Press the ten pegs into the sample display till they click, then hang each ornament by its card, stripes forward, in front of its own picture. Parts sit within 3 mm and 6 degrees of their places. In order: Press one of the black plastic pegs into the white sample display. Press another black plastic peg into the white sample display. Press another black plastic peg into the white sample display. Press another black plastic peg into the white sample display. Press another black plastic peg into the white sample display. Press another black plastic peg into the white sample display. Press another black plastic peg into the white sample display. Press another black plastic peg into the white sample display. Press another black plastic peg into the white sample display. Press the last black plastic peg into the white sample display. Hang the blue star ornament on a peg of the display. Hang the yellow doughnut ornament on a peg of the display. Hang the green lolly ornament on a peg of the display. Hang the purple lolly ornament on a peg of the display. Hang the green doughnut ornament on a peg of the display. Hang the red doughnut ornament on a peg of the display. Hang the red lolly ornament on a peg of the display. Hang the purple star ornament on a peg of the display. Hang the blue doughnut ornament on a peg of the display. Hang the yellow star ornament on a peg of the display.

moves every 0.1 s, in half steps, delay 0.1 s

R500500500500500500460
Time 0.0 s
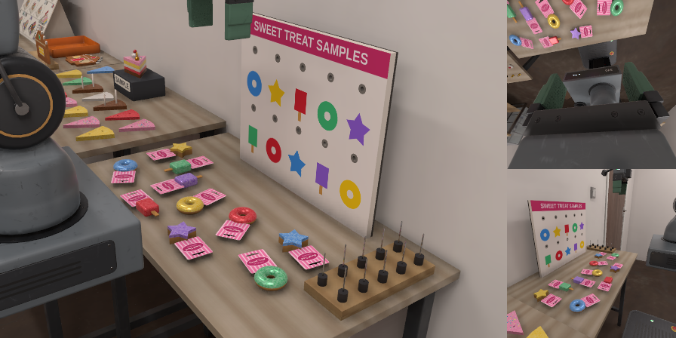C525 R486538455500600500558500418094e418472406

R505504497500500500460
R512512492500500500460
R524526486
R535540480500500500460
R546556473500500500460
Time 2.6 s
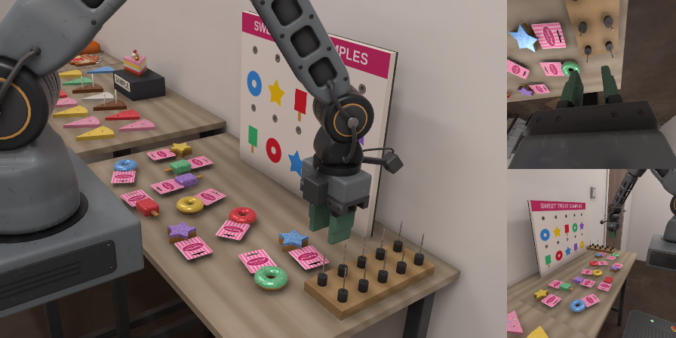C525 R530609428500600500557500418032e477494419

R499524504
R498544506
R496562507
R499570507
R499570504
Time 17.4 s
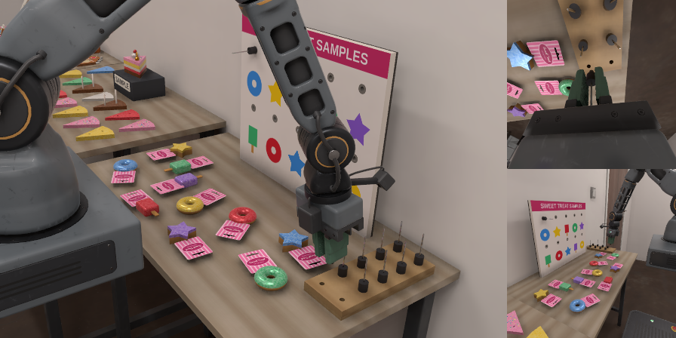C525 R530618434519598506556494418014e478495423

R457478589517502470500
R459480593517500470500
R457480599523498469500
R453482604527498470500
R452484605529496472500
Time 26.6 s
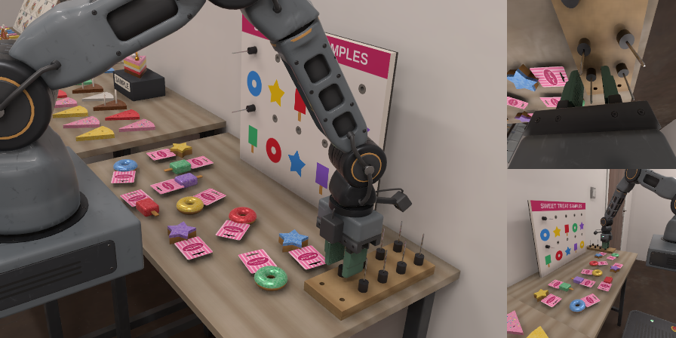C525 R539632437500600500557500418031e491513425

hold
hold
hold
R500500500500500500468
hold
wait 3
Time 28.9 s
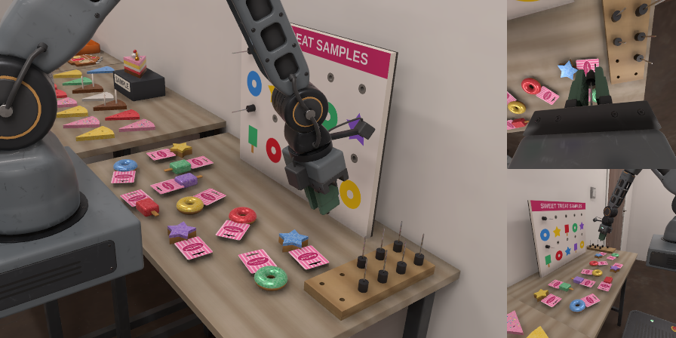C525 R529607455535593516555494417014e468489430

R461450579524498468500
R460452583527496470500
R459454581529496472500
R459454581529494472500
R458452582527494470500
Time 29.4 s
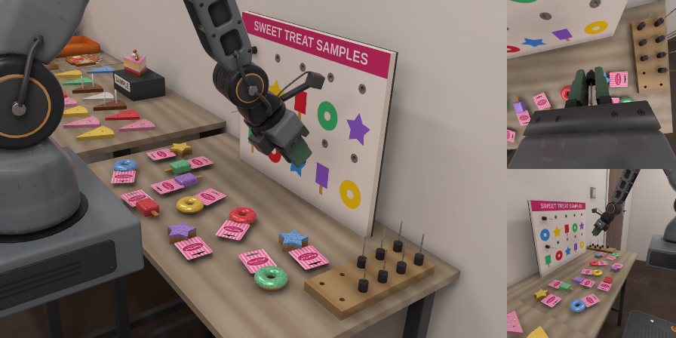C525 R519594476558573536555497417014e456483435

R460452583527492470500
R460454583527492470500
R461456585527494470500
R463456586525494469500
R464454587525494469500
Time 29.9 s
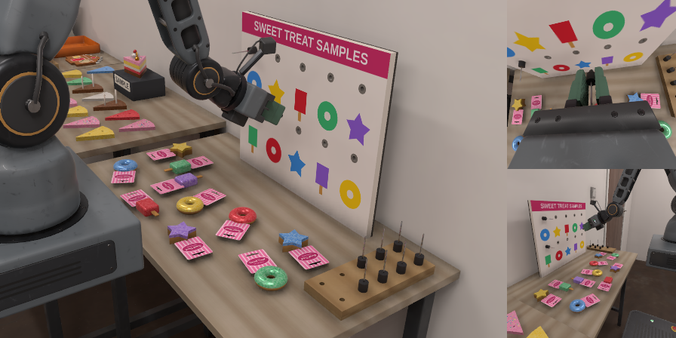C525 R508582498572545554559501420014e449484443

R470454587524496468500
R477456587524500468500
R487462585521502471500
R499470574519504474500
R505476556515504479500
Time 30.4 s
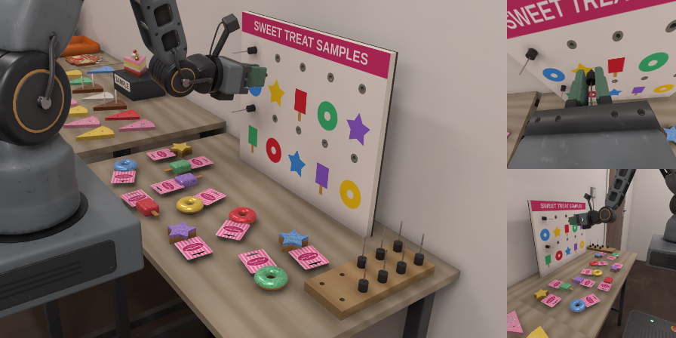C525 R503570521579511560560501420014e445491457

R508486538509504486500
R506492521504504493500
R504498508
R502498501501500498500
hold
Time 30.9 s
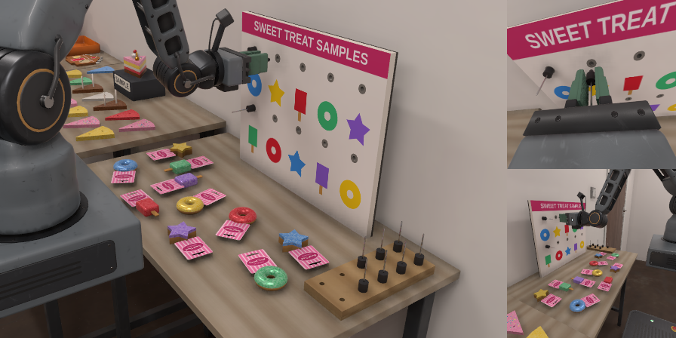C525 R504568529582500558558500418014e446495460

hold
R507500504
R514500509
R517500511
R514500511
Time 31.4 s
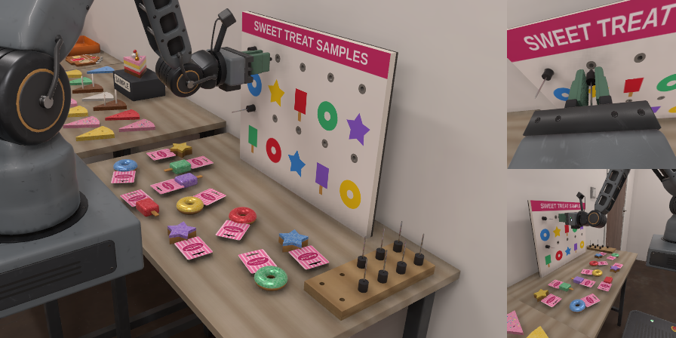C525 R506568530582500558558500418014e447495461

R511500509
R512498507
R512498507
R512500507
R514500509
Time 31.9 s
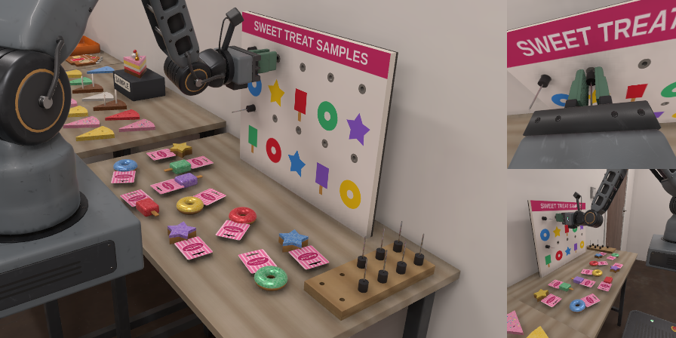C525 R509568532582500558558500418014e448497461

R517500511
R518500512
R520500514
hold
hold
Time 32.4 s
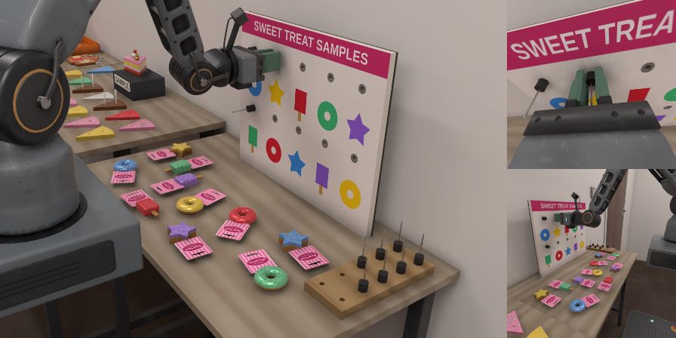C525 R511568533582500558558500418014e449498462

R506498505
R500498500500500500517
hold
R500498500
hold
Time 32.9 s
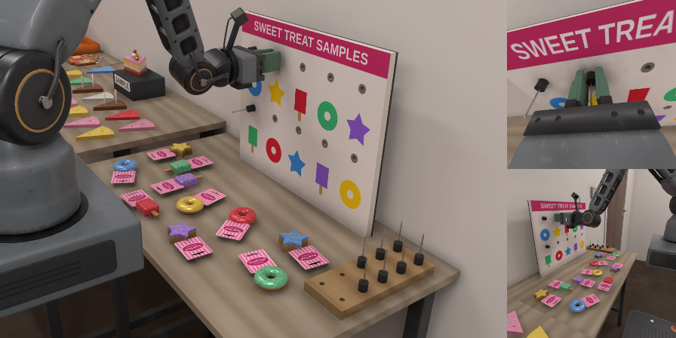C525 R511567533582500558558500418024e449497462

hold
hold
R498500499
R491500492
R481500485
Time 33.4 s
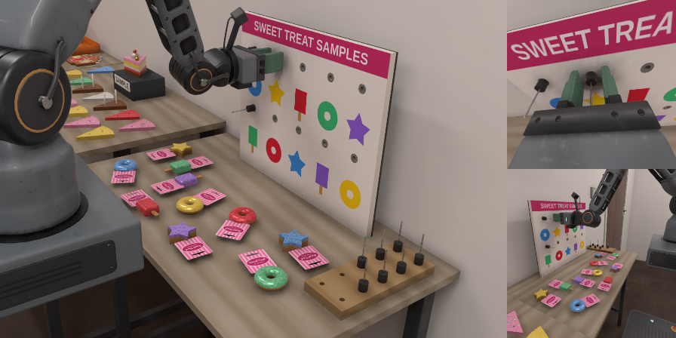C525 R510567533582500558558500418031e449497462

R466500475497498503500
R454502462496496507500
R448506444494494511500
R449510430489492517500
R462516417484492523500
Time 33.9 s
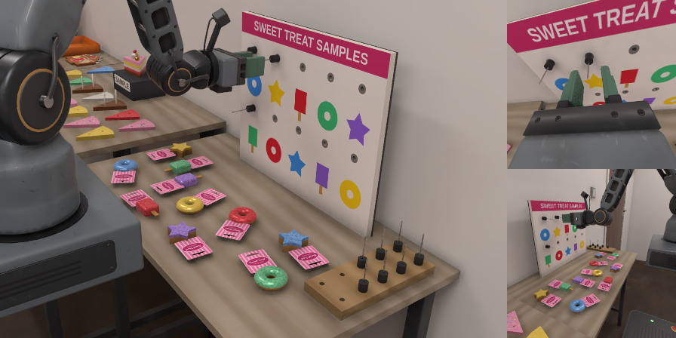C525 R498569521578509561561500421031e443489455

R480522408481494529500
R502528403480498530500
R521530403477502531500
R532532405475506531500
R541530407473508530500
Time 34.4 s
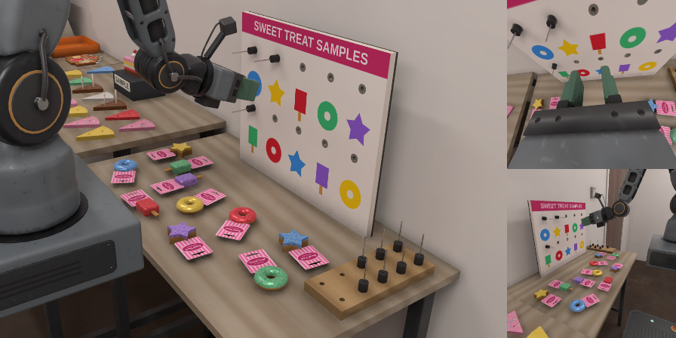C525 R499576496571541557562502421031e442479437

R545530410474510528500
R550532411473510527500
R552532416473510527500
R556532417473510527500
R556532419473508527500
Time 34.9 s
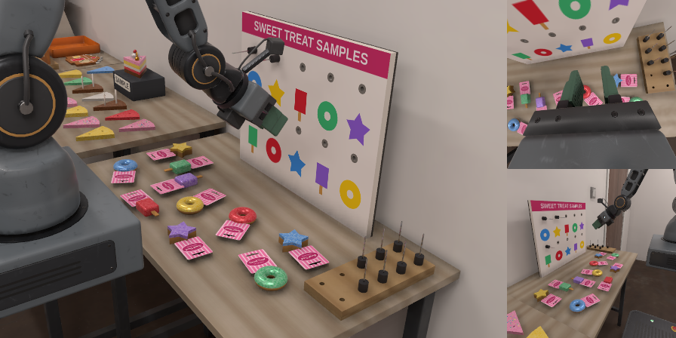C525 R512584472561569538555497417031e446477427

R555532421471506528500
R555534424473504530500
R558534423476502529500
R558536423479500529500
R558536423483498530500
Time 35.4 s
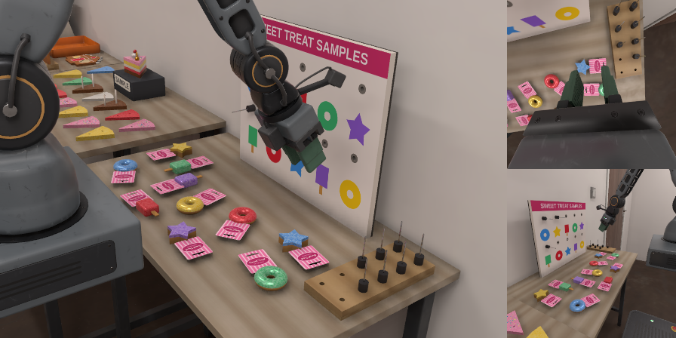C525 R526593452540590518554492416031e458481424

R558540423485498531500
R557542428485498531500
R555548434486500530500
R550552440487500528500
R540552448487500525500
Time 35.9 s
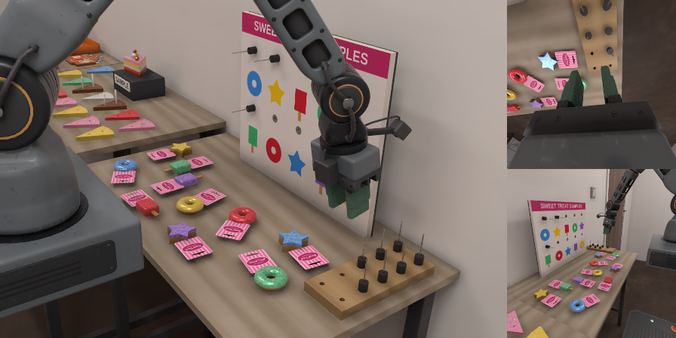C525 R541605433513599507557498418031e477494420

R530546460488500521500
R519534474491500514500
R511526486495500509500
R505514494
hold
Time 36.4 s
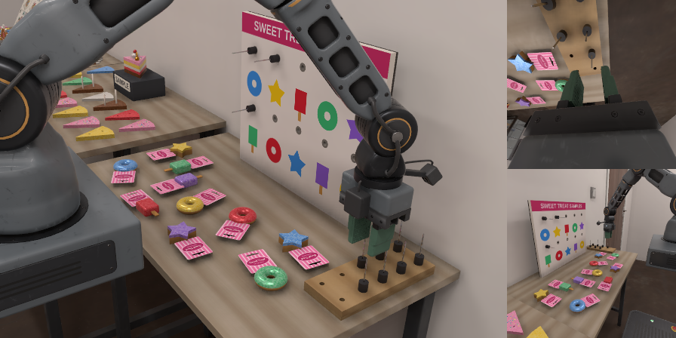C525 R546614427500600500557500418031e486504418

hold
hold
R500512500
R500530500
R500554500
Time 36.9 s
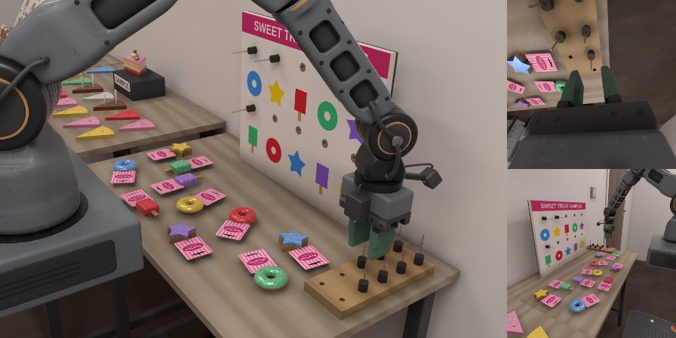C525 R546616426500600500557500418031e487506418

R500568500
R500568500
R500556500500500500500
R500538500
R502520501
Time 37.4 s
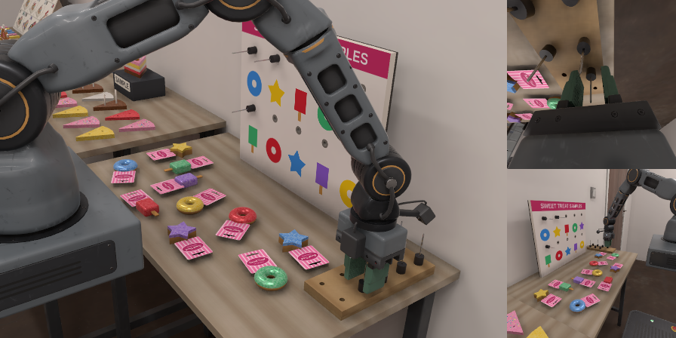C525 R546632427500600500557500418031e493516419

R500506500
hold
R500500500500500500468
hold
hold
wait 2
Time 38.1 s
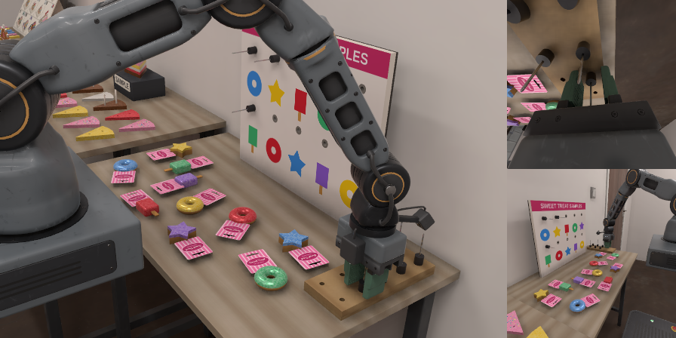C525 R546633427500600500557500418023e494517419

hold
hold
hold
hold
R500494500
R499486502
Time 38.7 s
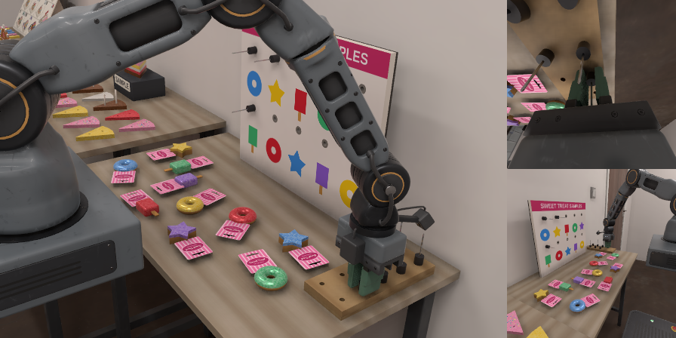C525 R546633427500600500557500418014e494516419

R495470506501500496500
R492456516503500490500
R482446534507500482500
R474444551510500475500
R461448569513502469500
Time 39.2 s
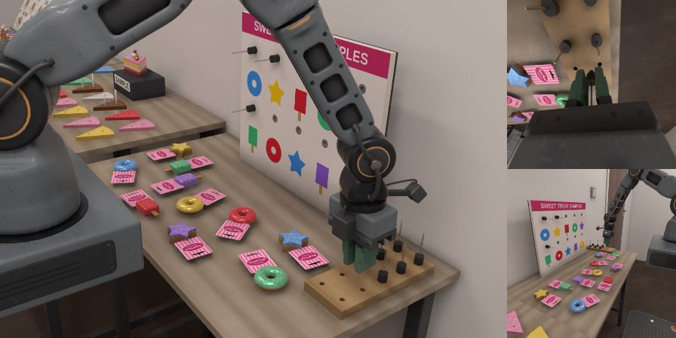C525 R542621433513599505557497418014e486504422

R455456580514502465500
R453466585515502463500
R453474585516502464500
R453480585520502467500
R454482587523500469500
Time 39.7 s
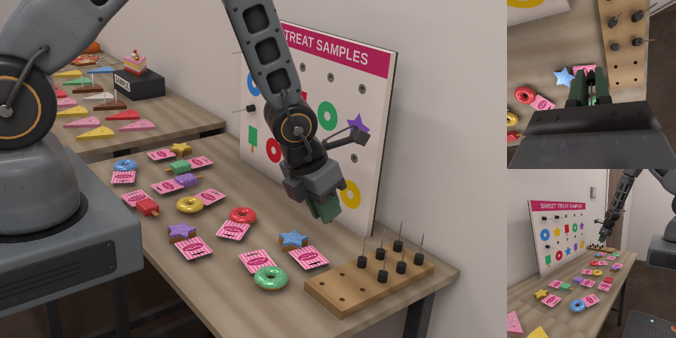C525 R530613455544588517553490416014e473493431

R456482588525498469500
R456484585525496469500
R457484584527496470500
R456486585527496470500
R457486586526494472500
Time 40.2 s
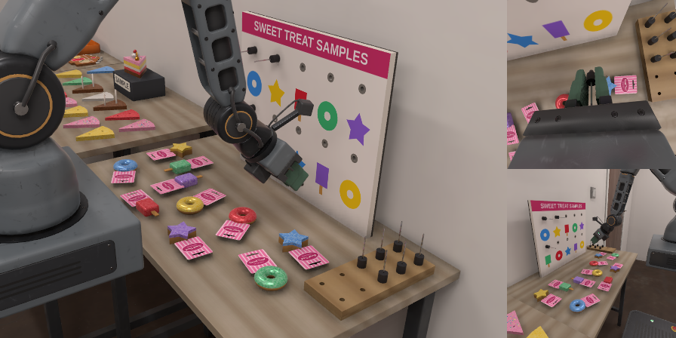C525 R518608478565567537553495415014e466494444

R457486586524494471500
R459488588526494472500
R457488589527492470500
R462486590525492469500
R465486590524492471500
